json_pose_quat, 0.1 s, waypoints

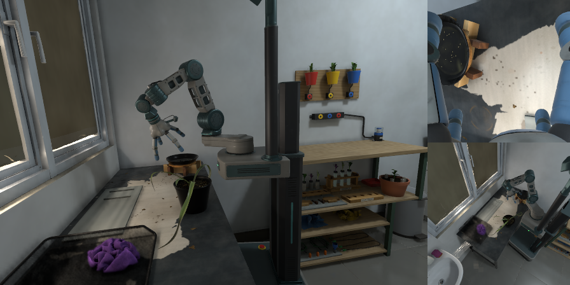R 424 -34 218, -29 -42 -86, 63 60 -50, 160, tips 0 -96 157, 95 0 156, 0 96 157, -95 0 157. Base. Camera 161 1067 424, 3 -98 -18, -100 -2 -5
{"arm": {"position": [0.424, -0.034, 0.218], "rotation": [0.057, -0.367, -0.892, 0.258], "gripper": 0.160, "thumb": [0.000, -0.096, 0.157], "index": [0.095, 0.000, 0.156], "middle": [0.000, 0.096, 0.157], "ring": [-0.095, 0.000, 0.157]}, "base": [0.000, 0.000, 0.000]}

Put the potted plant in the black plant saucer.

{"arm": {"position": [0.395, 0.025, 0.217], "rotation": [0.011, -0.547, -0.811, 0.208], "index": [0.095, 0.000, 0.157], "middle": [0.000, 0.095, 0.156], "ring": [-0.095, 0.000, 0.156]}, "base": [0.000, 0.000, 0.001]}
